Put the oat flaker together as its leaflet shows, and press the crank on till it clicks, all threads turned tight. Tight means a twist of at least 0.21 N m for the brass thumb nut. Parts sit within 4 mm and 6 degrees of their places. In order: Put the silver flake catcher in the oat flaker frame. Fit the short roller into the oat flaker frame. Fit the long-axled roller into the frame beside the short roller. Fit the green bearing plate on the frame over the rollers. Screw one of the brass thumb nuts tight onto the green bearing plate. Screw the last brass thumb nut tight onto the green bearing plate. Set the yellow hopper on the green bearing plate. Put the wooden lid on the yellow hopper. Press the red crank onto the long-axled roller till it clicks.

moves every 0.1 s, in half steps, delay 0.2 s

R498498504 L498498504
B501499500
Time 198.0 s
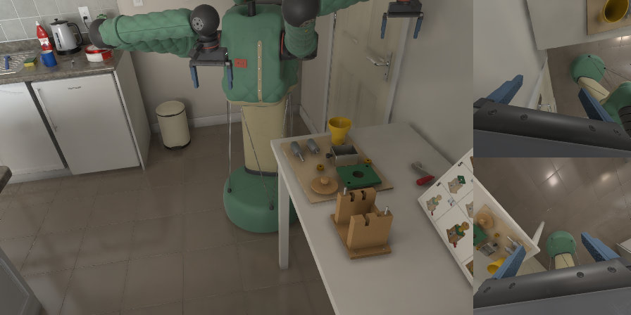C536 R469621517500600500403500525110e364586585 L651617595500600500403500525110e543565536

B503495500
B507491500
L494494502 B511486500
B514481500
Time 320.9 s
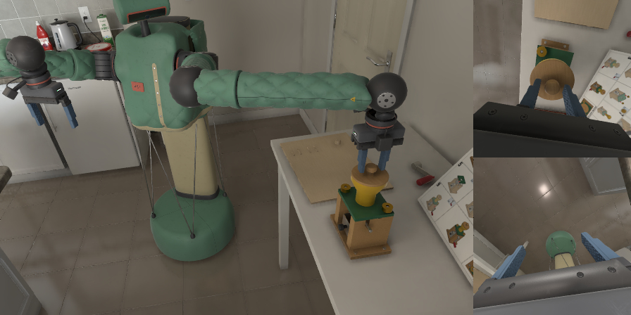C536 R354621469500600500403500525110e250586538 L575646425500600500600500510044e458596473

L512438516500506500500
L535434534500516497497
L562452555502526496500
L583484575503532495500
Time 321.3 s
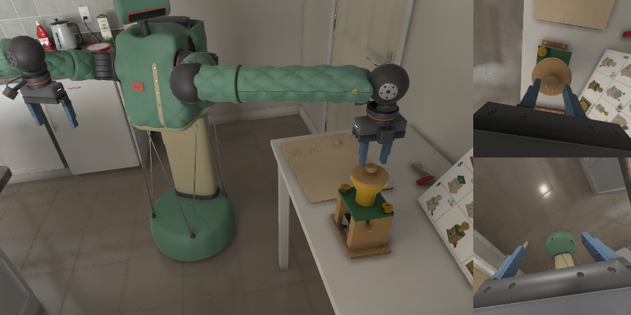C536 R354621469500600500403500525110e249586538 L575641425500600500600500509044e459592474

L594514586505534493500
L594536586505536493500
L587548584505536493500
L584556586505536493500
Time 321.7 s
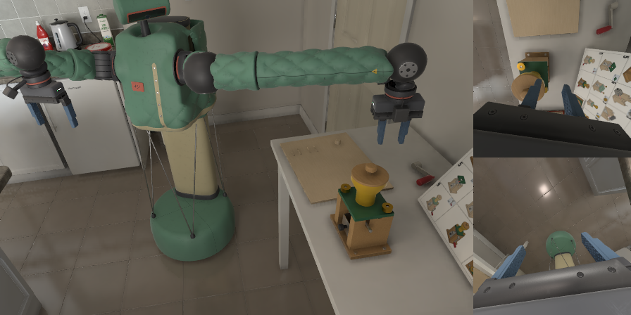C536 R354621469500600500403500525110e250586538 L592635440504600502599496486041e470589476

L580560585506534495500
L577564584506534495500
L577572584508536494500
L575574581508536494500
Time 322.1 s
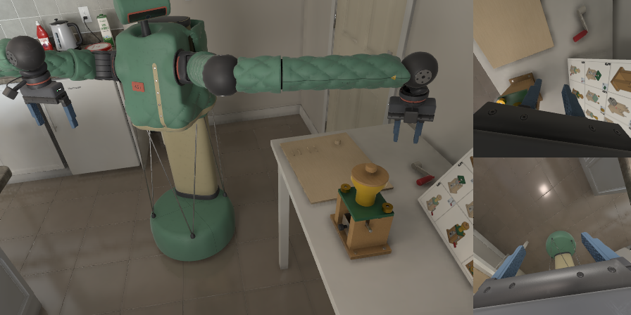C536 R354621469500600500403500525110e249586538 L611648458508600504591494460041e482592478

L571576576506536495500
L569578580508536497500
L566578580509534495500
L565580579509534495500e560556511
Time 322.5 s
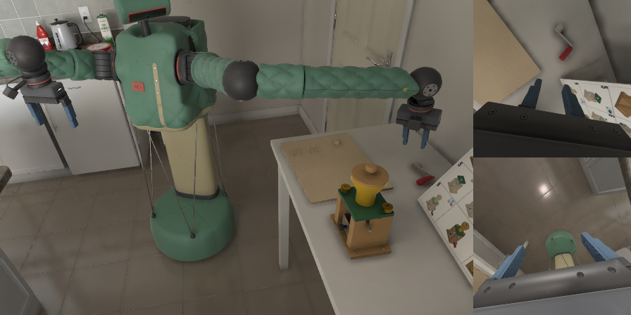C536 R354621469500600500403500525110e249586538 L628665475513599506577494437041e496598480

L563582575509534495500
L561580574509534495500
L551570564508530497500
L536548548506520498500
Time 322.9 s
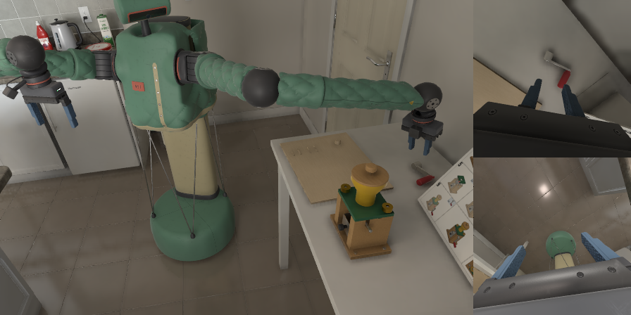C536 R354621469500600500403500525110e249586538 L642683491518598509558497419041e509607483

L519526531503512498500
L506506513
hold
hold
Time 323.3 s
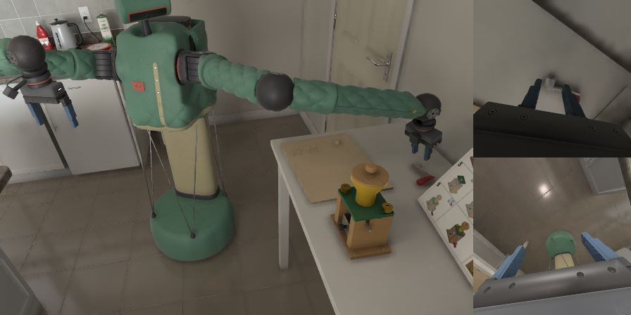C536 R354621469500600500403500525110e249586538 L651695501520597511545500411041e517612487

L498496501500500500500
L498506501
L498520501502502499500
L498530501
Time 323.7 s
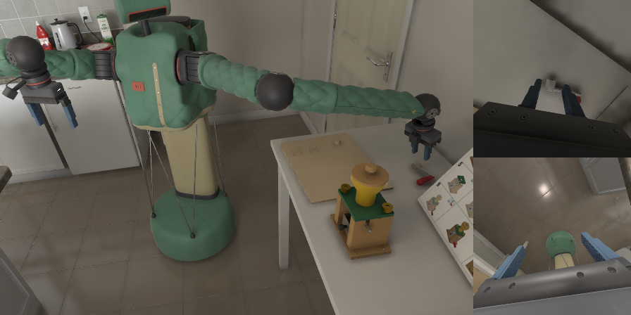C536 R354621469500600500403500525110e249586538 L651695502521597510544500410041e517612487

L498536501
L498536501500502500500
L498530501
L500518503
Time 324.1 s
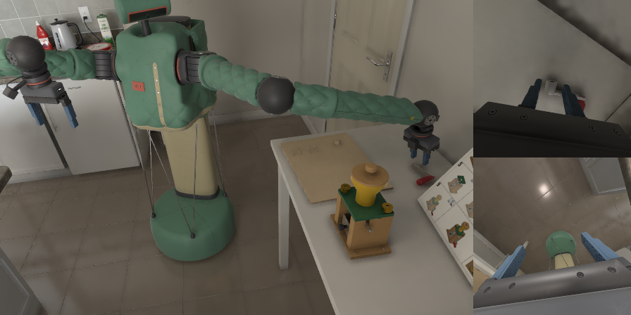C536 R354621469500600500403500525110e249586538 L651702502522597511543501410041e518615487

L498504504
L498498504
hold
L500496503499500498469
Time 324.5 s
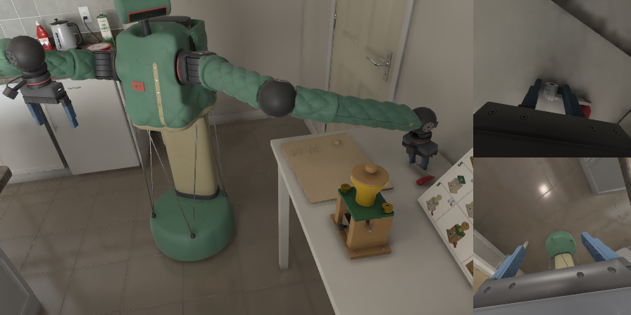C536 R354621469500600500403500525110e249586538 L651707501522597511542501409041e519617487

hold
hold
hold
hold
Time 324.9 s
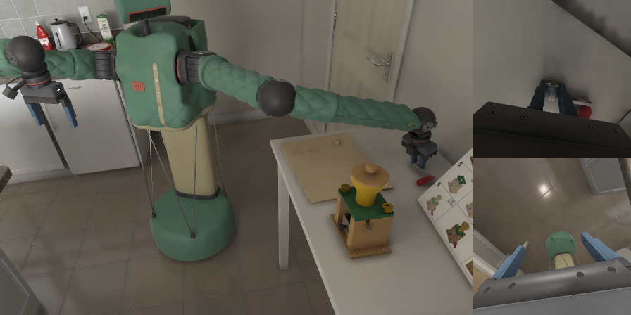C536 R354621469500600500403500525110e249586538 L651707502522597511542500409023e519617487

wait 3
L493472501500498500500
L486446496498496501500
L464424480498488501500
L444410465497480502500e442486472
L436404449497474502500e436484471
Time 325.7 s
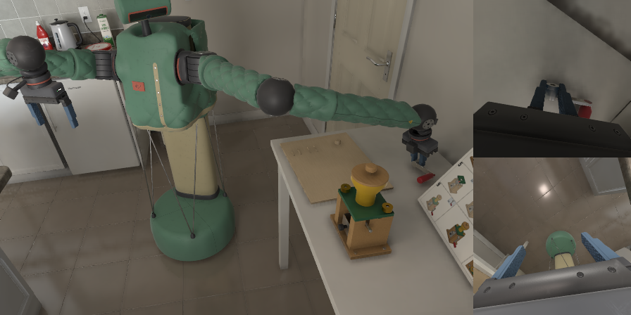C536 R354621469500600500403500525110e249586538 L650704501522597511543500410023e517614486

L439408439500472503500e443486476
L443410428500472503500e447490478
L448412421498472501500
L450418417497474502500
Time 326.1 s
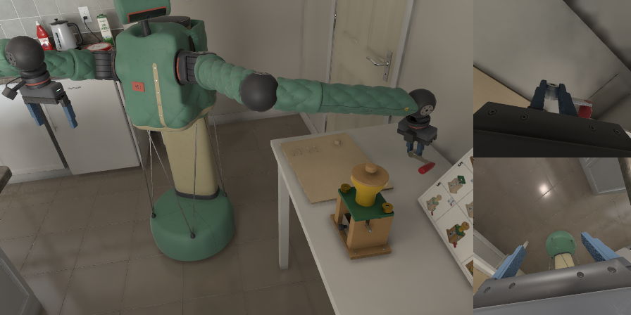C536 R354622469500600500403500525110e249587538 L638684491519597513558500419023e504608481

L452422413497474502500
L452424411498472501500
L451428406498472501500
L451432403500474503500
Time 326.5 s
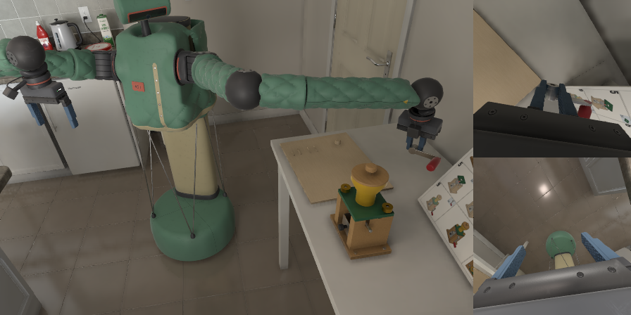C536 R354621469500600500403500525110e249586538 L628669475515598515572500430023e494604478

L450438399498474501500
L451448396500472500500
L445454393500472500500
L445466396500474500500
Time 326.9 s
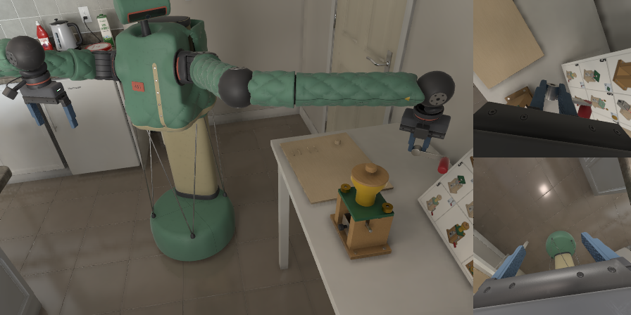C536 R354621469500600500403500525110e249586538 L617653451510598518586501448023e490601477

L440476392500472500500
L437494395500472500500
L432512398500472500500
L432536411500474500500
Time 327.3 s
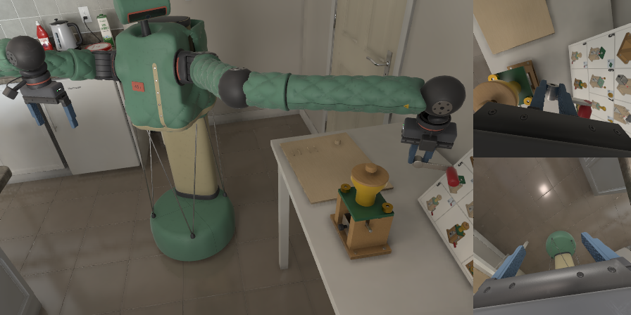C536 R354621469500600500403500525110e249586538 L605646428506598521594501467023e491602477

L429558424500474500500
L430578441500474500500
L432592457500472500500
L438600473502472499500
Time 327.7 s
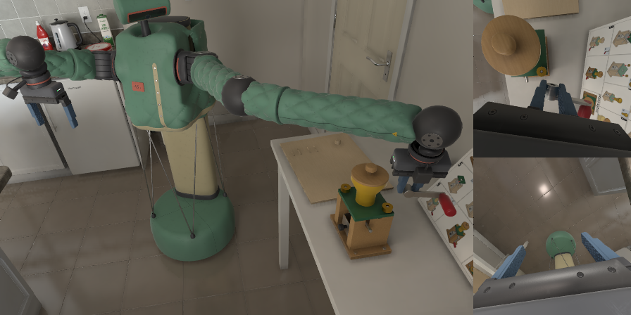C536 R354621469500600500403500525110e249586538 L593652409503597523599501484023e492609476

L444598484502474499500
L457578494502480499500
L470552498502488499500
L486524501500494500500
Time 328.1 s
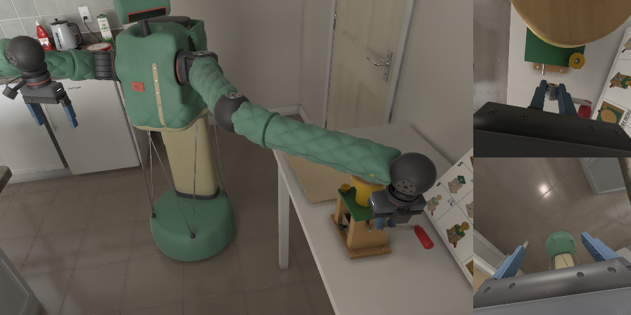C536 R354621469500600500403500525110e249586538 L578675399498597524600500507023e485620472

hold
hold
hold
L497494505
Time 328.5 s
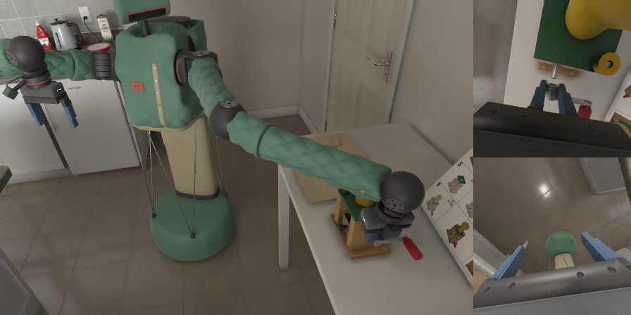C536 R354621469500600500403500525110e249586538 L574683399496597525599500513023e482624471

L496494508
L494494512502502499500
L496492514
L497494515
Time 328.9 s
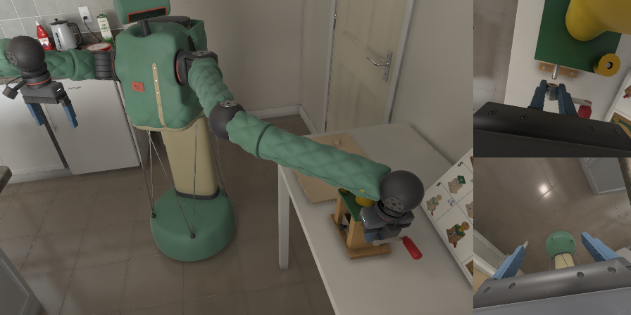C536 R354621469500600500403500525110e249586538 L574683399496597525599501513023e481624471

L498494517
L497496515
L497494515
L496494514
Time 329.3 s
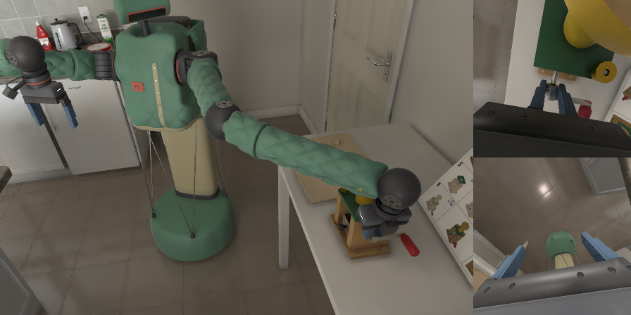C536 R354621469500600500403500525110e249586538 L573682402497597525599500512023e478624470

L496494514
L496496514
L497494510
hold
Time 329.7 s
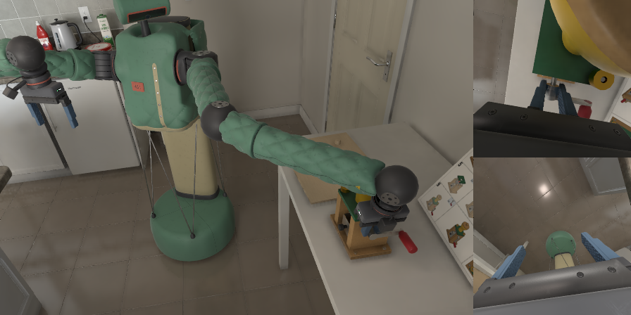C536 R354621469500600500403500525110e249586538 L573682404497597525599500512023e475624470

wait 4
L498494504
hold
hold
L496494508
L496494514
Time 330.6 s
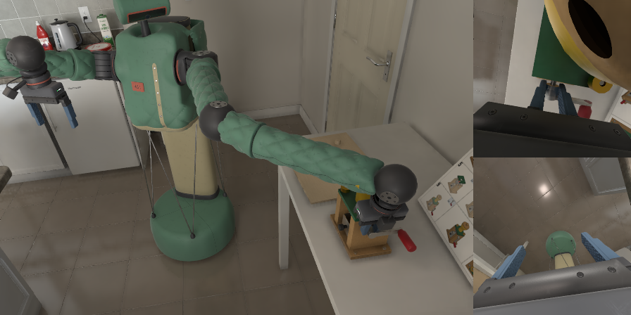C536 R354621469500600500403500525110e249586538 L573682405497597525599500512023e475623470

L496494514
L496494514
L495494517
L494494518
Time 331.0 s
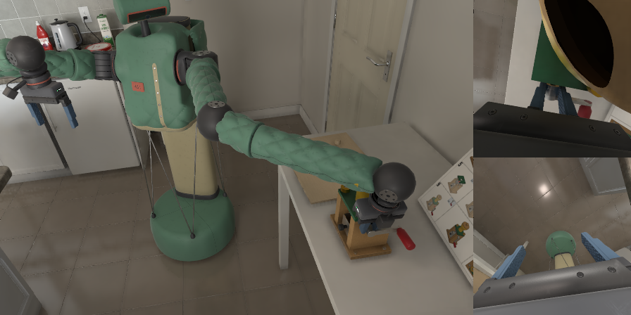C536 R354621469500600500403500525110e249586538 L572682406497597525599500512023e473623469

hold
hold
hold
L494494515
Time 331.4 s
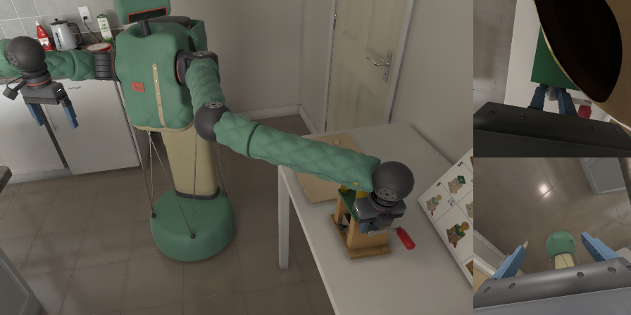C536 R354622469500600500403500525110e249586538 L573682407498597524599499512023e471622469

hold
L495494509
L495494504
L497494500
L499494496
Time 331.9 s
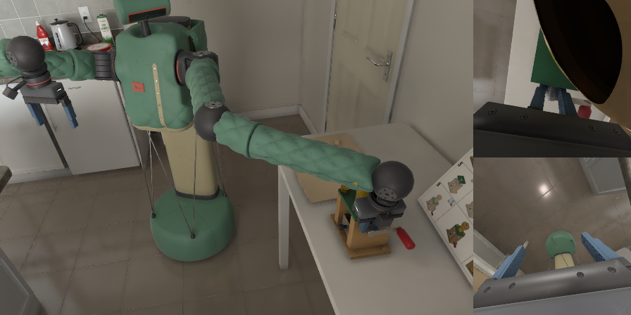C536 R354621469500600500403500525110e249586538 L573682407498597524599499512023e471622469

L499494496
hold
hold
hold
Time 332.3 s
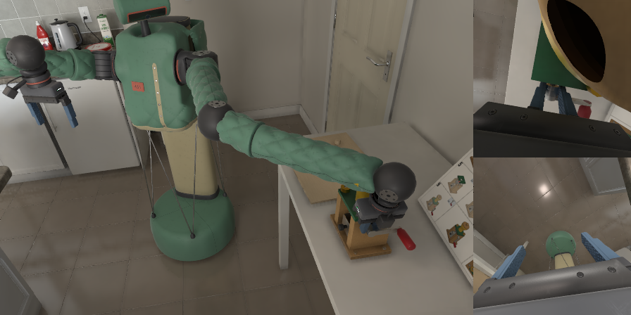C536 R354621470500600500403500525110e249586538 L573682406497597525599500512023e473623470

L497494500
hold
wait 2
L497494505
L496494508
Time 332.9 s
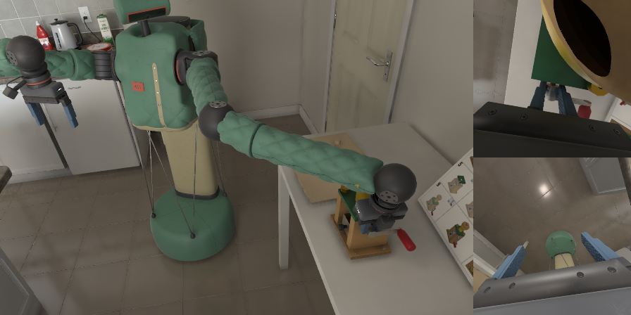C536 R354621469500600500403500525110e249586538 L573682406497597526599500512023e474624470

hold
L495494507500500500517
hold
hold
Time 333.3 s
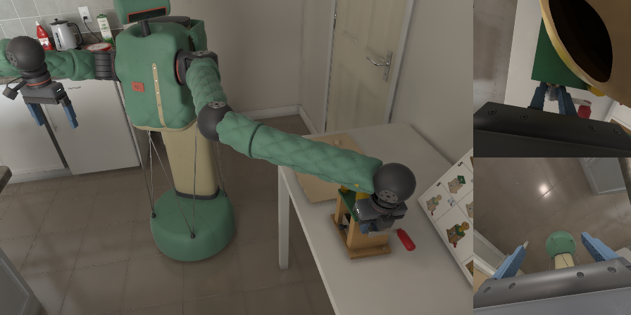C536 R354622469500600500403500525110e249586538 L573682406497597526599500512023e473623469

L497494505
L500492503
L501474494
L500452484
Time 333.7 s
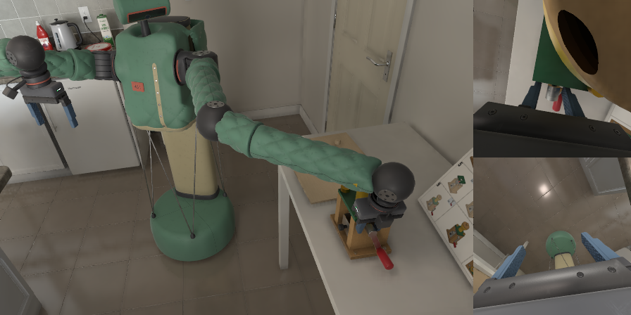C536 R354621469500600500403500525110e249586538 L572682406497597526599500512040e473623469

L494428477
L484412470
L463404460
L444404452
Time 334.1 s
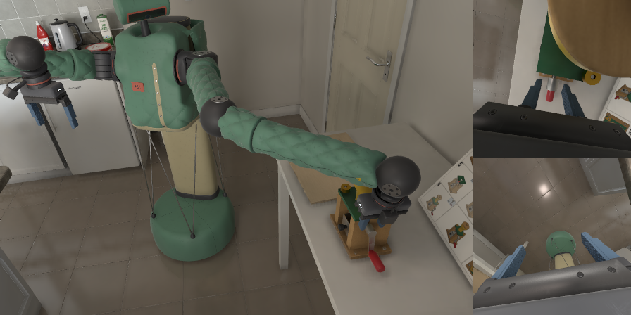C536 R354621469500600500403500525110e249586538 L572674403497597526599500512040e476619470

L431412442
L428430442
L438456455
L455476469
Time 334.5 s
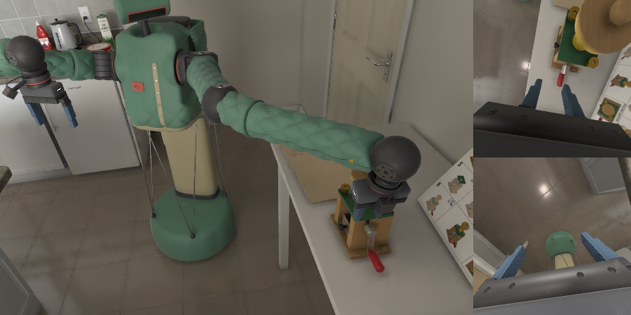C536 R354621469500600500403500525110e249586538 L562654392497597526599500512040e478610472

L478490489
L491494502
hold
hold
